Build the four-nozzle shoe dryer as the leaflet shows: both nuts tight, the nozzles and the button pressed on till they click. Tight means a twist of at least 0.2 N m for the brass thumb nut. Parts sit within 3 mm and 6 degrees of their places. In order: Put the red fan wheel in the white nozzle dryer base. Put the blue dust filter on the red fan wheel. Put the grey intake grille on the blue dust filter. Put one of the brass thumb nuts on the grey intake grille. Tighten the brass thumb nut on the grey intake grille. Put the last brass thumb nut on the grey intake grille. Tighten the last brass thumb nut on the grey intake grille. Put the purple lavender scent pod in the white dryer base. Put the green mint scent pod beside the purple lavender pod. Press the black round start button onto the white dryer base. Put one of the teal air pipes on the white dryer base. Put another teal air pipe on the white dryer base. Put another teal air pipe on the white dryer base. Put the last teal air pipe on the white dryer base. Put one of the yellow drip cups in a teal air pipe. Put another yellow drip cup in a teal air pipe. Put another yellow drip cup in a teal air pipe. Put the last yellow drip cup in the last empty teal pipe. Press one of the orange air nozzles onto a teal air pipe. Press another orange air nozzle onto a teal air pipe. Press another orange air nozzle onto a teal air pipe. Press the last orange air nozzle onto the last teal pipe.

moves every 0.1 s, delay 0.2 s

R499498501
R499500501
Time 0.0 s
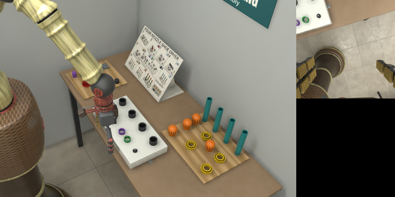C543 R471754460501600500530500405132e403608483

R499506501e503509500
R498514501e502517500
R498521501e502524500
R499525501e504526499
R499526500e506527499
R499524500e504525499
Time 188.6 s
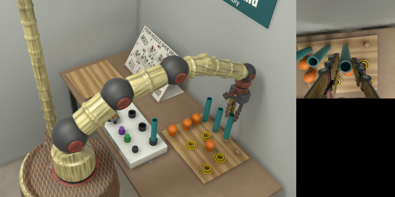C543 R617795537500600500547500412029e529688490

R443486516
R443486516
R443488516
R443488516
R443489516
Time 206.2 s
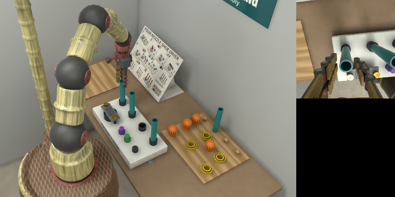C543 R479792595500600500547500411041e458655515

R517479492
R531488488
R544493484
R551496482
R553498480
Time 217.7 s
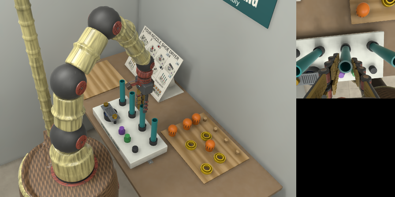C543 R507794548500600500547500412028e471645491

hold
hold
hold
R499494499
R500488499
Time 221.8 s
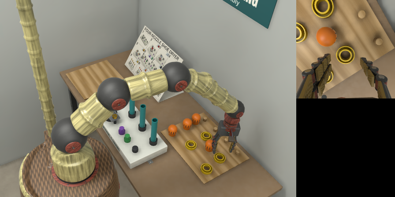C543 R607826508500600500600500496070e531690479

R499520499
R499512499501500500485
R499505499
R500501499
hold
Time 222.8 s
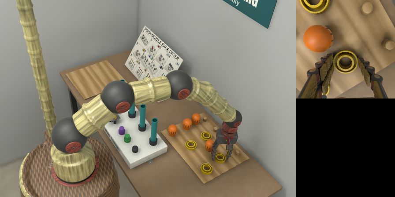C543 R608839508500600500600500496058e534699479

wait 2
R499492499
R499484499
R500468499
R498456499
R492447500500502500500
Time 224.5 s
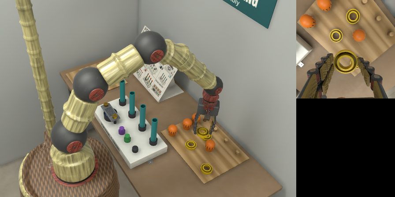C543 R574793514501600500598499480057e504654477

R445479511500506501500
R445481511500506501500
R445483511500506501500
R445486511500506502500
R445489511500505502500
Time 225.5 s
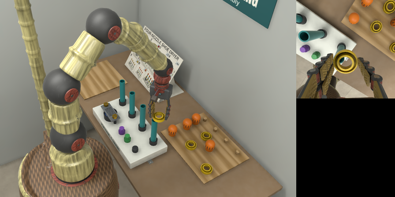C543 R524781523501600500593499463057e472636473

hold
hold
hold
R498498498
hold
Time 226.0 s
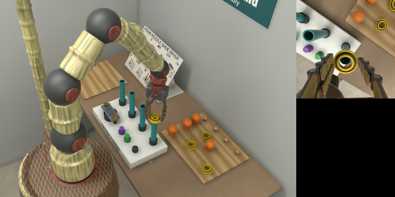C543 R522784524500600500593500462057e471637474

R500500499
R501502500
R501504500
R500504499
R499503499
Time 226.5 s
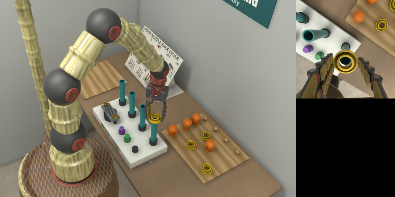C543 R522785524500600500593500462057e472638475

R499503498
R499503498
R499503499
R499503499
R499503499
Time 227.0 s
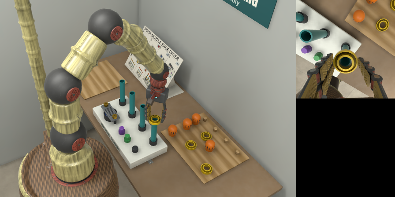C543 R522787524500600500593500462057e473639476

R499503499
hold
hold
hold
R499502498
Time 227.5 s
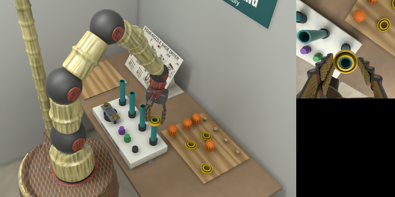C543 R522789524500600500593500462057e474640477

R500507498
R500516498
R500523499
R499531499
R499535499
R498537498
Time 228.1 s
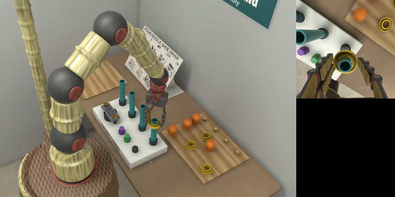C543 R522795524500600500593500462057e477643480

R499536499
R499533498
R499528499
R499520498
R499512499
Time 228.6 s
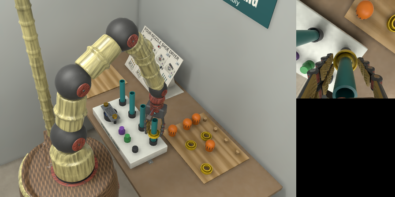C543 R522814524500600499593500462057e486654488

R499504499
hold
hold
R500498499500500500510
R500498499500500500509
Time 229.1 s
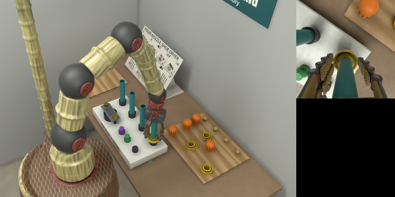C543 R522821524500600500593500462057e488658491

hold
hold
hold
hold
hold
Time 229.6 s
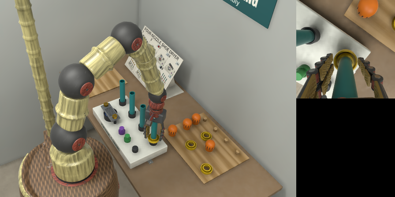C543 R522821524500600500593500462062e488658491

R499492499
R499483499
R500467499
R499455498
R500444499
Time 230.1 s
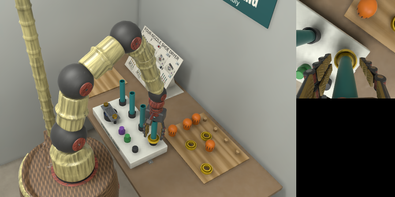C543 R522817524500600500593500462067e485654488

R499441499
R501440499
R503444497500501501503
R513456493
R524473486
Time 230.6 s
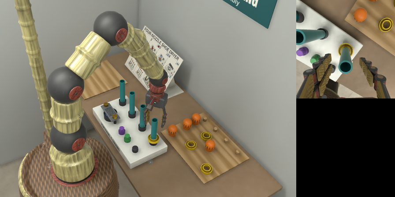C543 R522789524501600500593500463067e473638476

R536495479499501500500
R544511475499502500500
R545523474
R545528474500502500500
R542532474500502499500
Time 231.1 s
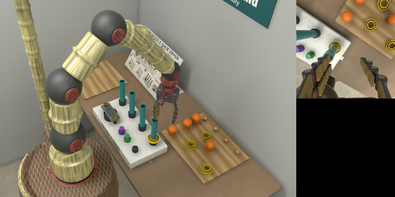C543 R538784516499600500592501460070e482640473

R541534475
R540535475500501498500
R540537476500502499500
R539538477500502499500
R539539478500502499500
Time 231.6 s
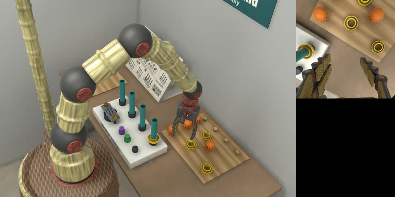C543 R560801505499600500591501458070e502654473

R538539478
R537540478500501498500
R534540479500501498500
R529537482
R521528487500501499500
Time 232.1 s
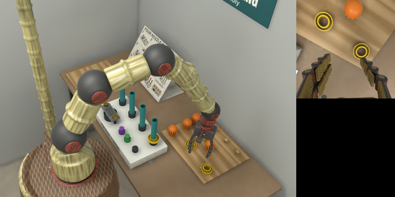C543 R578819496499600500590501456070e517668472

R512518492
R505508496
hold
hold
hold
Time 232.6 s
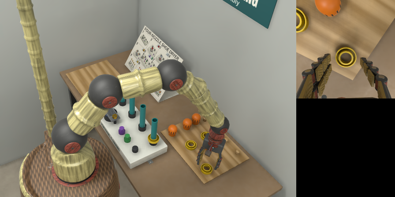C543 R588832491499600500589501454070e526680470

hold
R500506499
R500512499
R499516499
R500513499500500499485
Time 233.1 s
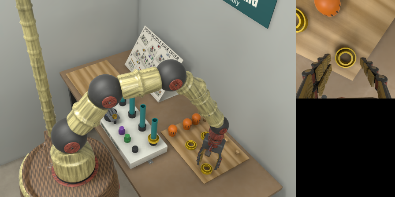C543 R588834491500600500589500455070e527682471

R499509499
hold
R499499499
hold
hold
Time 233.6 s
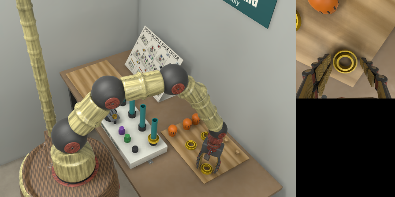C543 R589839491500600500589500455065e528685471

R499499499
hold
R499499499500500500496
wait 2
R499491499
R498482499
R496466502500501500500
R491455505500502501500
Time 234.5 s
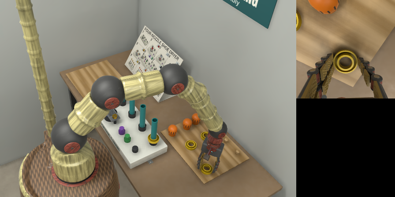C543 R588839491500600500589500455057e528685471

R486446511500502500500
R479445515500502501500
R472448520500503501500
R468453524500503501500
R464458527500503501500
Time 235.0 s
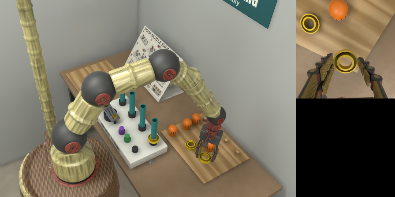C543 R581815496501600500588499452057e514664472

R461461529500502501500
R458465530500502501500
R457468531500503501500
R456472532501503501500
R455474533501503501500
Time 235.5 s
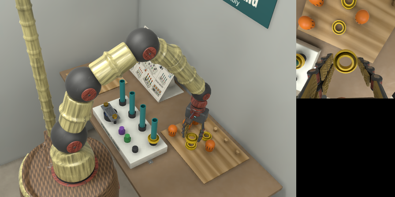C543 R562796509501600500585499448057e496649475

R454477533
R453478534500503501500
R453481535500503501500
R452484536500503501500
R452488536501502501500
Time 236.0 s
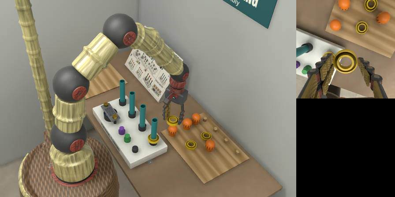C543 R538784526501600500582499443057e479641478

R452491536501502501500
R454496534501502501500
R458501531501502500500
R470507522
R482509512
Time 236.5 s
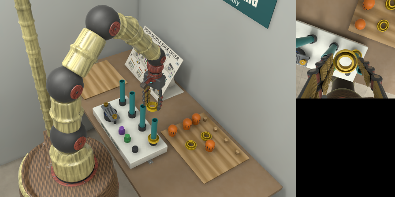C543 R517780541500600500580499441057e469638482

R493506504
hold
hold
hold
hold
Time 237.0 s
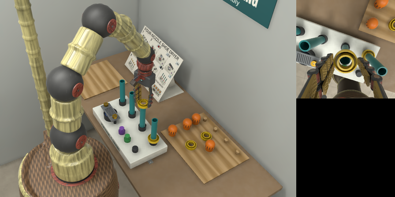C543 R508783547500600500580500440057e467639485

R499500499
R499502499
R499504499
R499504499
R499504499
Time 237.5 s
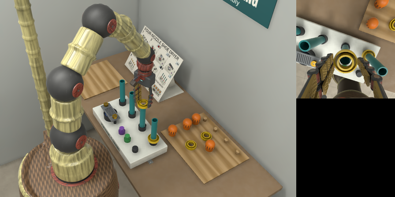C543 R508784548500600500580500440057e467640486

R499503499
R499503499
R499503499
R499503499
R499503499
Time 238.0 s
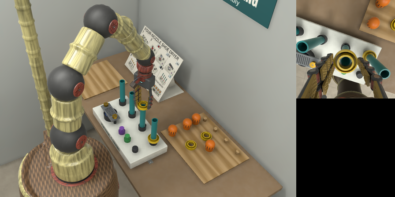C543 R508787548500600500580500440057e468641487

R499502499
hold
hold
R500502498
R500507498
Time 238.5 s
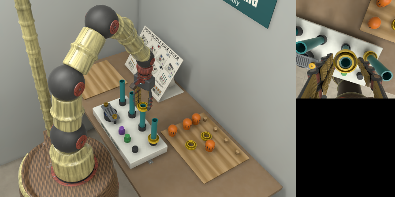C543 R508789548500600500580500440057e469642488

R499516498
R499524499
R499532499
R499535499500500500500
R499537498
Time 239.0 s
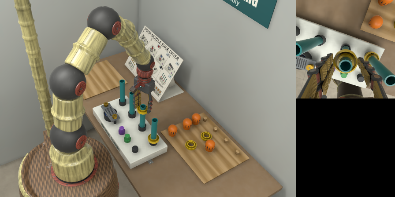C543 R508797548500600500580500440057e472647493

R499536498
R499533498
R499528499
R499520499
R500511499
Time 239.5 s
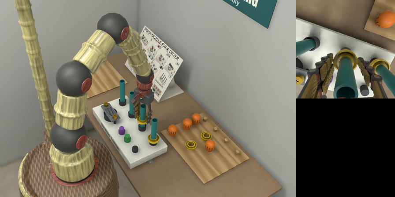C543 R508816548500600500580500440057e478658502

R500504499
hold
hold
hold
R499498499500500500510
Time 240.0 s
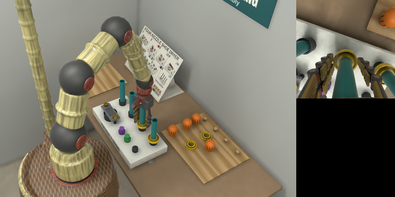C543 R508821548500600500580500440057e479661504

R499498499500500500509
hold
hold
hold
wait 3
R499495499
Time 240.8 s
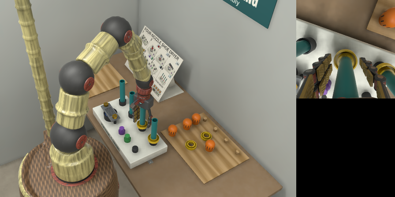C543 R508821548500600500580500440066e479661504

R499488499
R500476499
R500462498
R500450499
R499444499
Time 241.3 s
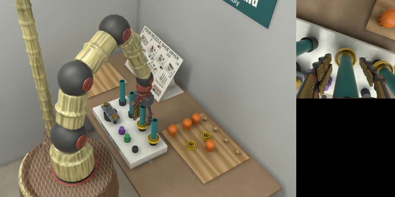C543 R508813548500600500580500440066e476655500

R500441499
R501441499
R506448498500500501503
R515460494
R529478489
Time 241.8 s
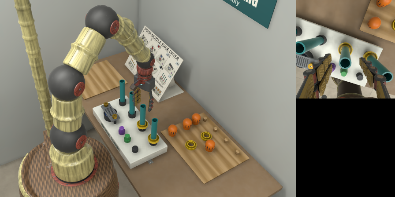C543 R508785548500600501580500440066e468640486

R541498485499501500500
R547515482
R547525481
R546529482
R544532482
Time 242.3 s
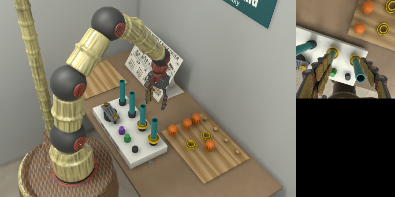C543 R528785542499600500579501439069e478643485

R542534483
R541536483
R540538485
R539540485
R538541485
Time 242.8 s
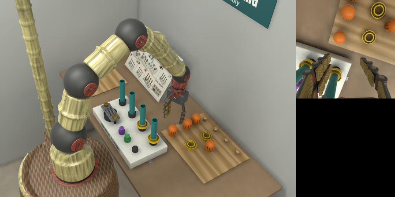C543 R551803534499600500579501439069e496656489

R537542486
R533542487
R528541489
R521535491
R512525495
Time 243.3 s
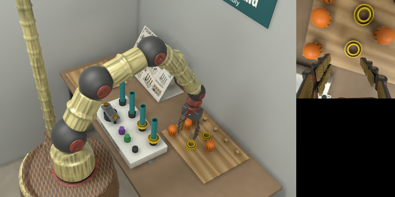C543 R569824529499600500579501439069e512675491

R505513497
R501504499
hold
hold
hold
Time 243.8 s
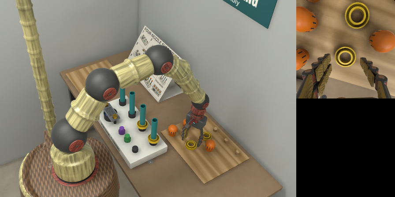C543 R572832528500600500579500439069e516681492

R500506500
R500512500
R499516500
R500513500501499500485
R499508499
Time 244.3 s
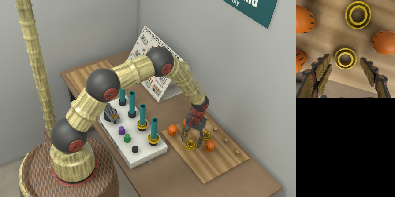C543 R572836528500600500579500439069e517683493

R500502498
hold
R499499499
hold
hold
